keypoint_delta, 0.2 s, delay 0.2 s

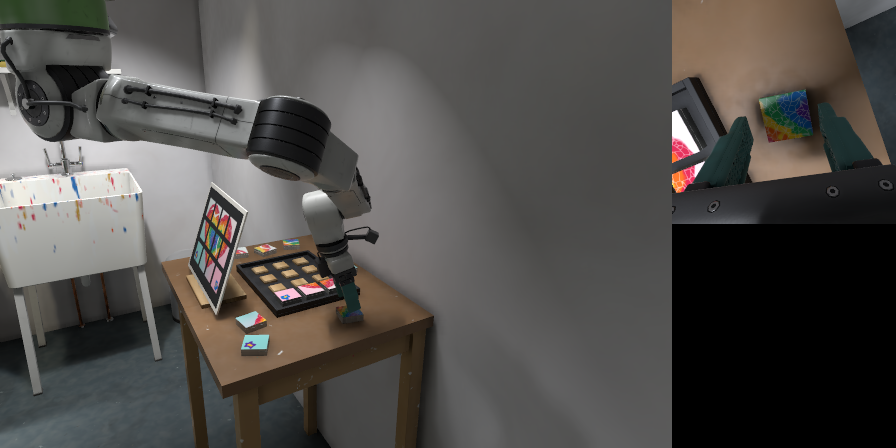R 32 477 884, 26 96 8, 29 0 -96, 64. Base. Camera 525, 0 32 95, 100 -1 0

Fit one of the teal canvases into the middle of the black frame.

R501505499498500500501500501 B500500500
